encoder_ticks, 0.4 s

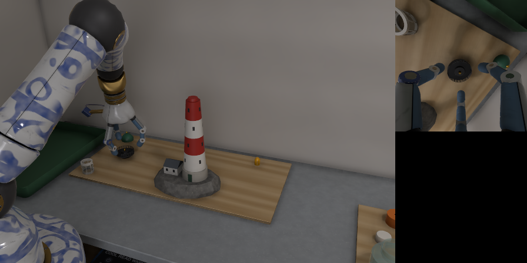R joints 26 46 50 97 -45 50 49, 577 82 52, 13 3 -99, 98 -12 13, 73, tips 0 -44 147, 39 22 147, -39 22 147. Torso joints 477. Base. Camera -252 -512 571, 83 35 -44, 38 -92 -2
2340,2571,2614,3150,1530,2617,2601,73,0,-44,147,39,22,147,-39,22,147,477,0,0,2048

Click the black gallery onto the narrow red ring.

2328,2586,2593,3158,1515,2593,2613,58,0,-36,147,33,20,147,-31,19,147,477,0,0,2048
